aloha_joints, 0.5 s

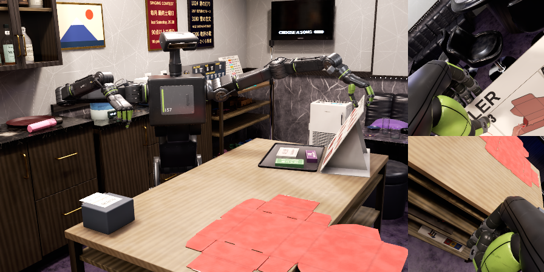R joints 94 76 -70 126 100 -72 7, 381 -231 196, -1 -1 -100, 71 71 -1, 0, tips 21 44 81, 17 48 125, 6 43 74, -10 40 66, -23 39 60. L joints -30 113 22 47 92 -54 26, 453 775 256, 10 14 -99, -61 -78 -17, 28, tips 15 -27 124, 22 -72 125, 4 -67 126, -12 -67 122, -27 -68 110. Torso joints 346. Base. Camera 2168 -68 592, -96 9 -25, 10 99 -3
[-0.515, 1.975, 0.389, 0.821, 1.603, -0.939, 0.448, 0.29, 0.015, -0.027, 0.124, 0.022, -0.072, 0.125, 0.004, -0.067, 0.126, -0.012, -0.067, 0.122, -0.027, -0.068, 0.110, 1.635, 1.331, -1.230, 2.198, 1.752, -1.250, 0.123, 0.00, 0.021, 0.044, 0.081, 0.017, 0.048, 0.125, 0.006, 0.043, 0.074, -0.010, 0.040, 0.066, -0.023, 0.039, 0.060, 0.346, 0.000, 0.000, 0.000]

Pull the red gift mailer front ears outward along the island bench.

[-0.516, 1.991, 0.401, 0.796, 1.619, -0.956, 0.426, 0.47, 0.015, -0.017, 0.125, 0.021, -0.077, 0.126, 0.004, -0.078, 0.126, -0.012, -0.078, 0.122, -0.028, -0.080, 0.110, 1.635, 1.331, -1.230, 2.198, 1.752, -1.250, 0.123, 0.00, 0.021, 0.044, 0.080, 0.017, 0.048, 0.124, 0.006, 0.043, 0.074, -0.010, 0.040, 0.066, -0.023, 0.039, 0.060, 0.346, 0.000, 0.000, 0.000]
